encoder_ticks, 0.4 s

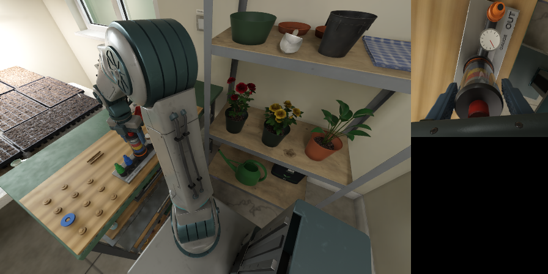R joints 44 10 33 117 -7 55 -123, 447 -100 970, -1 0 -100, -90 -44 1, 63. Torso joints 449. Base. Camera -33 85 1458, 37 -55 -75, -83 -56 0
2554,2166,2428,3381,1964,2670,646,63,449,0,0,2048

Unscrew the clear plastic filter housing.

2479,2159,2347,3382,1981,2668,1189,63,449,0,0,2048
